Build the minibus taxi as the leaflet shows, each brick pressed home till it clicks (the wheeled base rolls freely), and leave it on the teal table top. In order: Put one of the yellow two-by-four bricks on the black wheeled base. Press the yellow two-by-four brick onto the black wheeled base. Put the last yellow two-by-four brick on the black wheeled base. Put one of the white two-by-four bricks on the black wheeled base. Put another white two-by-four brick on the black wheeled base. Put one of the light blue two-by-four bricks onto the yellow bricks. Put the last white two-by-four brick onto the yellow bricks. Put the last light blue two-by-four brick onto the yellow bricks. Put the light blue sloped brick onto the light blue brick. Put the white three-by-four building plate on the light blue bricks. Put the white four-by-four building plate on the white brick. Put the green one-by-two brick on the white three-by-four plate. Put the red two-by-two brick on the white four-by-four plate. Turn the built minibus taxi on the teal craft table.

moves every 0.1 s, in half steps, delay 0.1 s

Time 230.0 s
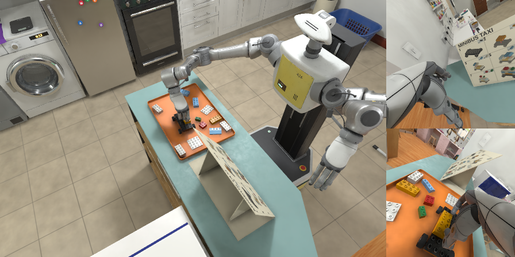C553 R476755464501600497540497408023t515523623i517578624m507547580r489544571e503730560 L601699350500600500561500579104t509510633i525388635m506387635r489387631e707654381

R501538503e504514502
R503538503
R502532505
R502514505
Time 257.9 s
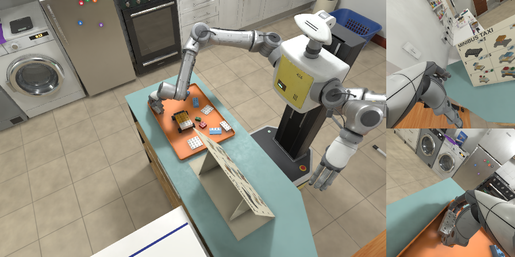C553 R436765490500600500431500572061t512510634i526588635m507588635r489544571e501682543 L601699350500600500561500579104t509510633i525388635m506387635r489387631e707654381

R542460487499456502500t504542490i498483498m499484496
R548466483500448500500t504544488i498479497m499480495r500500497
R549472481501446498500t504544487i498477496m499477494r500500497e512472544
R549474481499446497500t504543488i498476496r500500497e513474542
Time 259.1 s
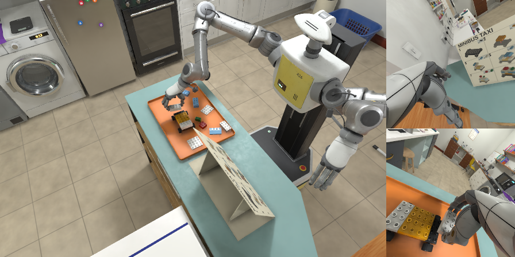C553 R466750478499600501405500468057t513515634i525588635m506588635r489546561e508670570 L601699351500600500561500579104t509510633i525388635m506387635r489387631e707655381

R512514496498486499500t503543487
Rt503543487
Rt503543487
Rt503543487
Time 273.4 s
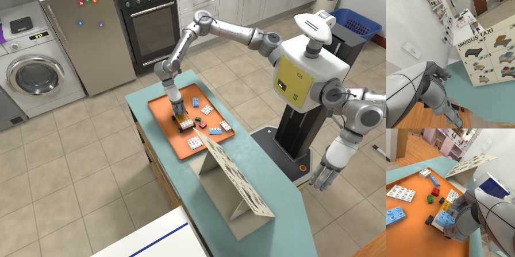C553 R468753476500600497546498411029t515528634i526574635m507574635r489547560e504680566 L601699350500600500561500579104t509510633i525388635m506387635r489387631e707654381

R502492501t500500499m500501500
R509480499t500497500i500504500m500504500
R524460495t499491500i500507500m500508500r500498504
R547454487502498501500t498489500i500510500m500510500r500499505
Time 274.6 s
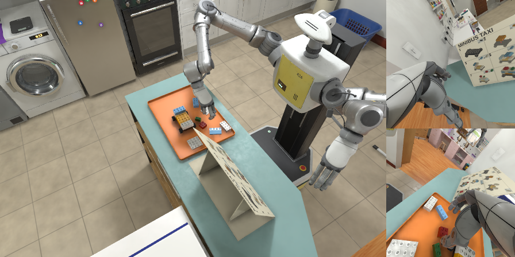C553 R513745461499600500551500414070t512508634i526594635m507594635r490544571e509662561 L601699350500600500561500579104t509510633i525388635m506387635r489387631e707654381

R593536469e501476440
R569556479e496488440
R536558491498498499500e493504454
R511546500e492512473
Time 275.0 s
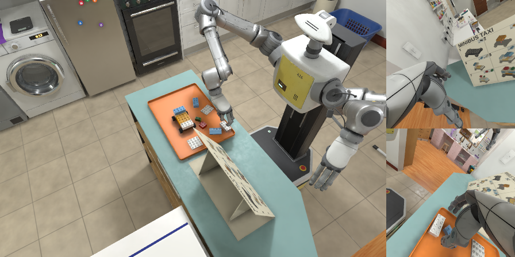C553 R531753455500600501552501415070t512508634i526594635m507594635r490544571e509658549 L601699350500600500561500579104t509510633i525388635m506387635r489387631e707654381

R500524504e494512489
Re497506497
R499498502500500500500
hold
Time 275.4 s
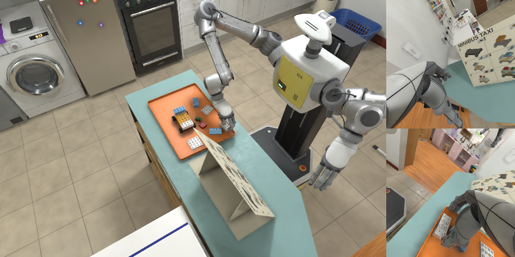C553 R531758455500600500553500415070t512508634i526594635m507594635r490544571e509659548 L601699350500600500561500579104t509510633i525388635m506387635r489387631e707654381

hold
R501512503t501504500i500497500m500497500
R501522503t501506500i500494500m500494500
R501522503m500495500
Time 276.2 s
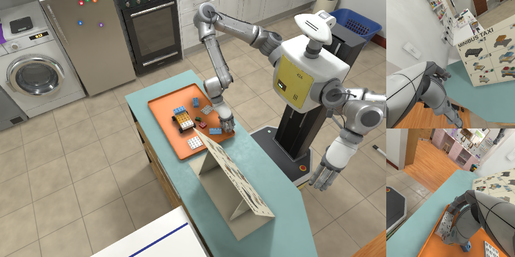C553 R531763455500600500553500415054t513516634i526585635m507586635r490544571e508661546 L601699350500600500561500579104t509510633i525388635m506387635r489387631e707654381

Rt500506500i500498500m500498499r500500498
Rt500507500r500500497
Rt500508500i499496500m500496500
Rt500507500i499495500m500496500r500500497
R497500501t500507499r500500497
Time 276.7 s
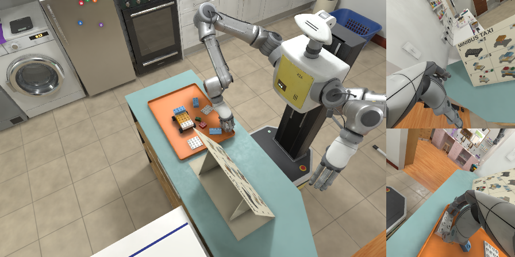C553 R531762455500600500553500415050t513518634i526584635m507584635r490544568e508661546 L601699350500600500561500579104t509510633i525388635m506387635r489387631e707654381

R496500498t500507499i500495499m500496499r500500497
R496502500t500506499i500496499r500500497
Rt500504500i500497500r499501498
Rt500502500i500499500r499501500
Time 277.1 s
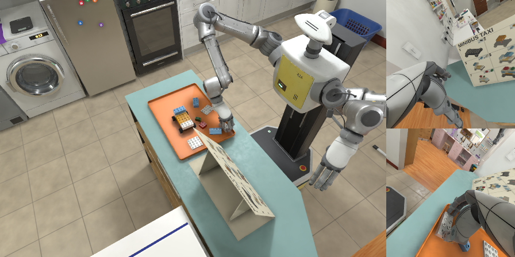C553 R530762455500600500553500415047t514520634i526582635m507583635r490544564e508661546 L601699350500600500561500579104t509510633i525388635m506387635r489387631e707654381

Rm500498500r500500502
Rt500501500i500499500
R501500503t499497500i500503500m500502500r500499503
Rt498491500i500509500m500509500r500499504
R499496502t498486500i500514500m500513500r500499505
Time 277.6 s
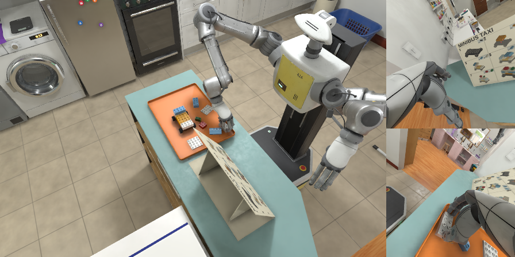C553 R530762455500600500553500415050t513518634i526584635m507584635r489544567e508661546 L601699350500600500561500579104t509510633i525388635m506387635r489387631e707654381

R499494502t498488500m500511500
R501494503
hold
hold
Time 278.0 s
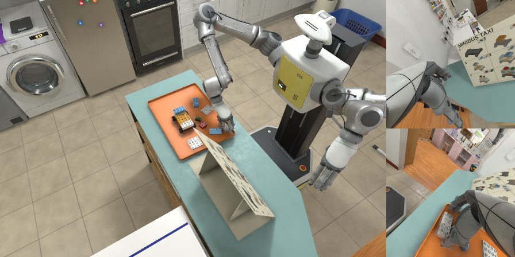C553 R530762455500600500553500415076t511505634i526597635m507597635r489543571e508661547 L601699350500600500561500579104t509510633i525388635m506387635r489387631e707654381

hold
R500508504500492500500
R502516505500486500500
R500516504500488500500
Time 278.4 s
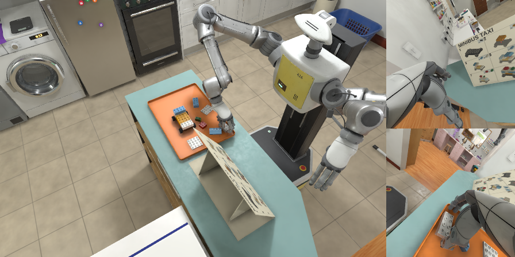C553 R530763455500600500557500418077t511504634i526597635m507597635r489543571e506665547 L601699350500600500561500579104t509510633i525388635m506387635r489387631e707654381

R501512503
R503508503
hold
R501498503
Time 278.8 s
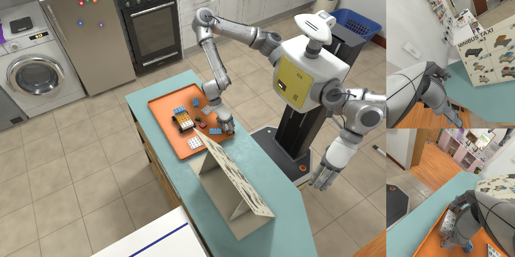C553 R530765455500600500559500419077t511504634i526597635m507597635r489543571e505667547 L601699350500600500561500579104t509510633i525388635m506387635r489387631e707654381

hold
hold
Re491524516
Re483556532
Re480578539
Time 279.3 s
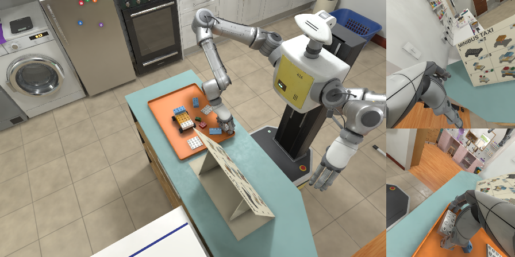C553 R530765455500600501559501419077t511504634i526597635m507597635r489543571e503673550 L601699350500600500561500579104t509510633i525388635m506387635r489387631e707654381

Re482584534
Re485586531
Re489590528
Re493590523
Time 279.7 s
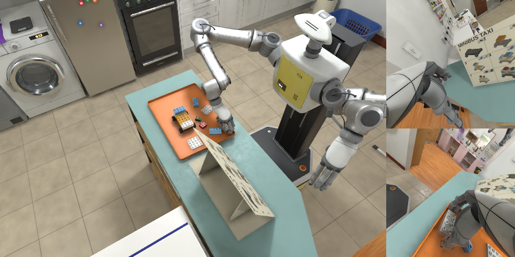C553 R530765455500600501559501419077t511504634i526597635m507597635r489543571e500691557 L601699350500600500561500579104t509510633i525388635m506387635r489387631e707654381

Re496590520
Re501594513
R501500503e504600506
Re508602501
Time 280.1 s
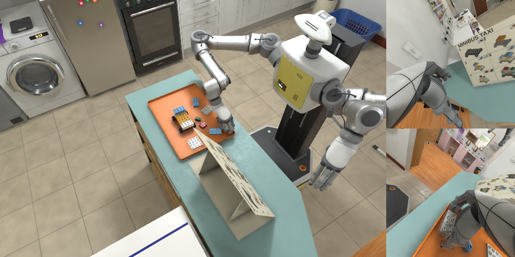C553 R530765455500600500559500419077t511504634i526597635m507597635r489543571e500711560 L601699350500600500561500579104t509510633i525388635m506387635r489387631e707654381

Rt500502500i500497500m500497500e509580499
R501502503t501504500i500495500m500495500
Ri500495500m500495500
R502500501t501504500i500495500m500495500
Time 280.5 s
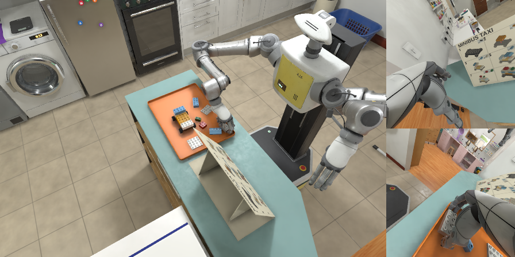C553 R530766455500600500559500419069t512507634i526592635m507593635r489543571e501721560 L601699350500600500561500579104t509510633i525388635m506387635r489387631e707654381

Rt501504500i500495500m500495500
Rt501504500i500495500m500495500
Rt501504500i500495500m500495500
Rt500500499i500499500m500499500
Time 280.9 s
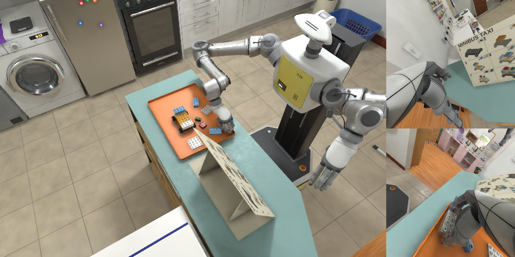C553 R530766455500600500559500419061t512510634i526587635m507588636r489543571e501721560 L601699350500600500561500579104t509510633i525388635m506387635r489387631e707654381

R498486504500502500500t501515499i499494500m500494499r500500499
R491460505500508500500t502532495i499486498m500487496r500500497
R480448507498520499500t504544489i498479496m499480494
R461460512500536500500t504542489i498478496m499479494r500500497
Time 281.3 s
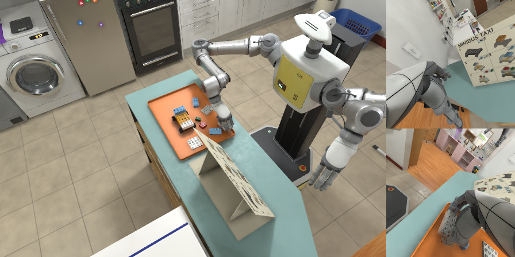C553 R527759456500600500553500415058t512513634i526587635m507587635r489543569e501717562 L601699350500600500561500579104t509510633i525388635m506387635r489387631e707654381

R444474516500550500500t504544488i498476495m499477493r500500497
R439480518500554500500t504543488r500500497
R439482518500554500500t504544488m499477494r500500497
R439482516499554502500t504544488r500501497
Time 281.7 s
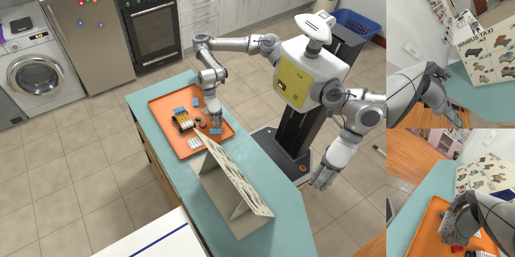C553 R515754459501600500517500401057t512513634i526586635m507587635r489543565e503714570 L601699351500600500561500579104t509510633i525388635m506387635r489387631e707654381

R439482516499554502500t504544488r500501497
R441482517499554502500t504544488r500501497
R440480519499554502500t504544488i498477496r500501498
R439480518500554500500t504544488
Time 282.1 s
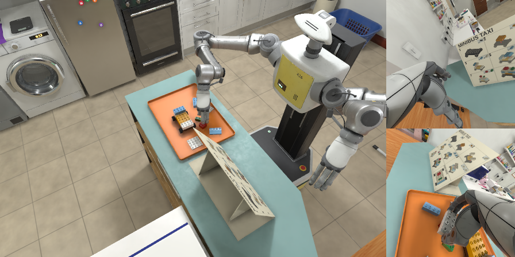C553 R501750462500600500477500403057t512513634i526586635m507586635r489545561e504713574 L601699350500600500561500579104t509510633i525388635m506387635r489387631e707654381

R439482516502554501500t504544488r500502499
R439482516501554503500t504544488
R439480516501554503500t504544488
R439480516501554503500t504544488
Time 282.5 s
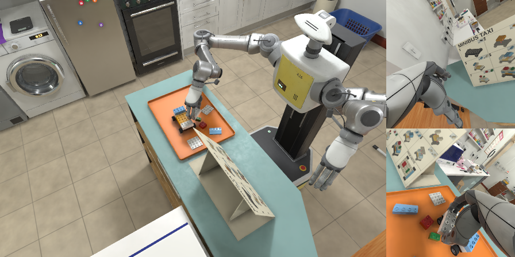C553 R488747465501600500440500420057t512513634i526586635m507586635r489546560e504712574 L601699350500600500561500579104t509510633i525388635m506387635r489387631e707654381

R440484514501556503500t504544488
R442490515500556500500t504544488
R448500515500548500500t504544488
R462514513501534503500t504544488
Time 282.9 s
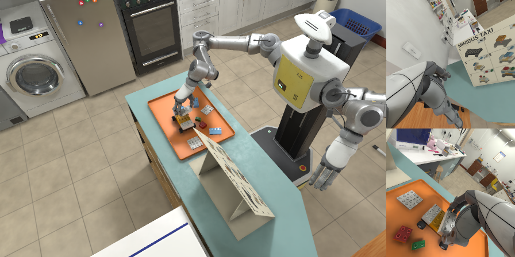C553 R475745468501600499414501449057t512513634i526586635m507586635r489546560e502712570 L601699350500600500561500579104t509510633i525388635m506387635r489387631e707654381

R478520506501520503500t504544488
R492514503t504544488
R499504502502502501500t504544488
Rt504544488
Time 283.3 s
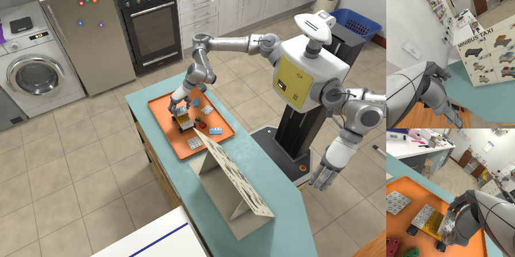C553 R472748468500600500410500457057t512513634i526586635m507586635r489546560e502713568 L601699350500600500561500579104t509510633i525388635m506387635r489387631e707654381

Rt504544488
Rt504544488
Rt504544488
Rt504544488
Rt503544488
Rt503544488
R502498501t503544488
R502498496498500499500t503544488
R502502494499502497500t503544488
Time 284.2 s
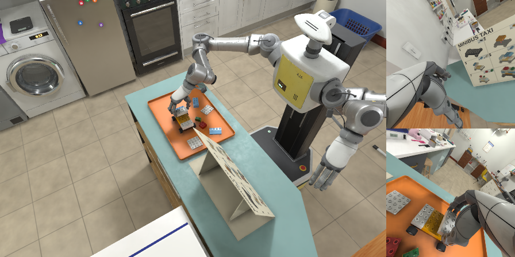C553 R472748468500600500410500457057t512513634i526586635m507586635r489546560e502714567 L601699350500600500561500579104t509510633i525388635m506387635r489387631e707654381

R503510499t503544488
R500514504t503544488
R500514506t503544488
R500512504t503544488
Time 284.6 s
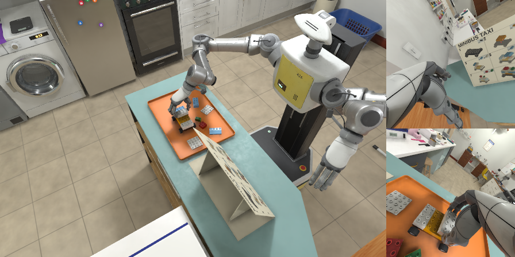C553 R472750468501600500409501457057t512513634i526586635m507586635r489546560e502715567 L601699350500600500561500579104t509510633i525388635m506387635r489387631e707654381

R501508503t503544488
R501506503t503544488
R499504502t503544488m499478494
R499510502t503544488
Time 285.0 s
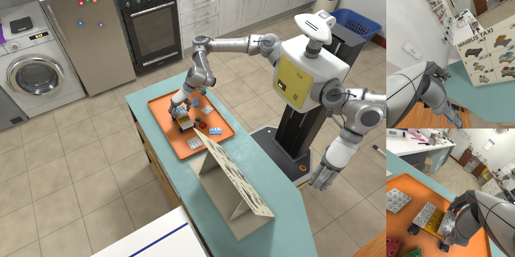C553 R472752468501600500409501457057t512513634i526586635m507586635r489546560e502716567 L601699350500600500561500579104t509510633i525388635m506387635r489387631e707654381

R501530503t503544488
R501542503t503544488
R501540503t504545488e503516503
R500528504t504545488
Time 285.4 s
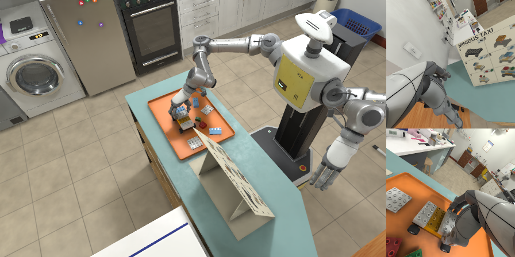C553 R472753468500600499410499457057t512513634i526586635m507586635r489546560e503717568 L602699351500600500561500579104t509510633i525388635m506387635r489387631e706654381

R500512504t504545488
R500500504t504545488
R500500504t504545488
Rt504545488
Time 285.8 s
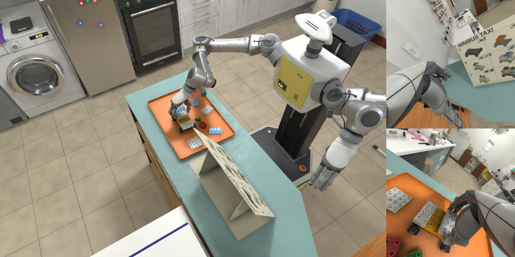C553 R472753468501600500410501457057t512512634i526585635m507586635r489546560e502717568 L601699350500600500561500579104t509510633i525388635m506387635r489387631e706655381

Rt504545488
Rt504545488
Rt502528495i498486498m500487497
R501500503t500505500i500498500m500498500
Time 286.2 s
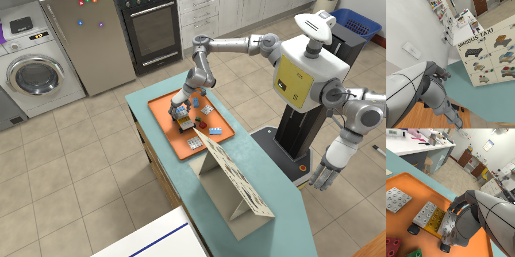C553 R472753468501600499410500457057t512512634i526585635m507586635r489546560e502717568 L601699350500600500561500579104t509510633i525388635m506387635r489387631e707654381

R501498503t500499500i500501500m500501500
hold
Ri500501500m500501500
R503496503t500500499
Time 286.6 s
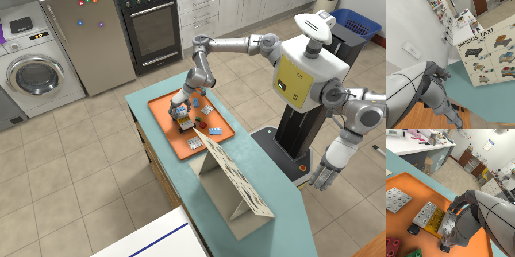C553 R472753468501600500409501457062t512510634i526587635m507588635r489546560e502716568 L601699350500600500561500579104t509510633i525388635m506387635r489387631e707654381

R503494503t500497500i500504500m500504500
R501492503t499494500i500508500m500508500r500498504
R503480503500498500500t499493500i500510500m500510500r500497507
R505460509500492500500t499494500i500510500m500510500r500497507
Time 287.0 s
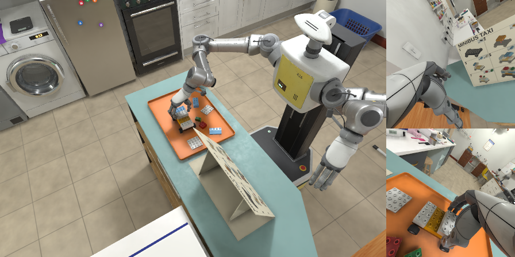C553 R472752468501600500410501457072t511506634i526594635m507594635r489545563e502715568 L601699350500600500561500579104t509510633i525388635m506387635r489387631e707654381

R511454520500480500500r500499506
R520470536497464501500i499502500m500502500r500500504
R528488548497452501500
R529498555500448500500
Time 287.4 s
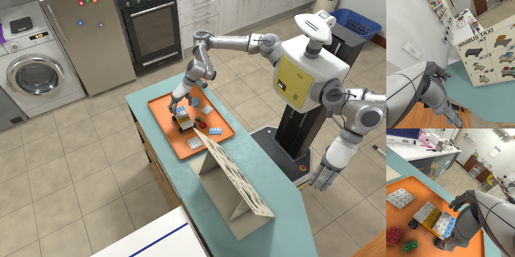C553 R475745473500600500420500441084t510501634i526601635m507601635r489543570e506711579 L601699350500600500561500579104t509510633i525388635m506387635r489387631e707654381

R529500555500446500500r500500501e535472577
R530498553498446499500
R532498554498446499500
R532498554499448497500
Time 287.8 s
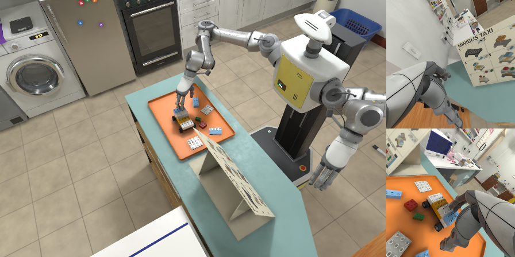C553 R481745484499600500449499414084t510501634i525601635m507601635r489543571e514704595 L601699351500600500561500579104t509510633i525388635m506387635r489387631e707654381

R530500553501446498500
R530504553501446498500
R529516551500448500500
R527538546500454500500
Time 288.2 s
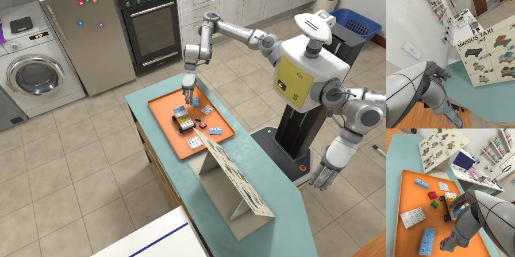C553 R487746496499600500486500401084t510501634i525601635m507601635r489543571e520699604 L601699351500600500561500579104t509510633i525388635m506387635r489387631e707654381

R520554536501464498500
R511556520
R504544506501494498500
hold
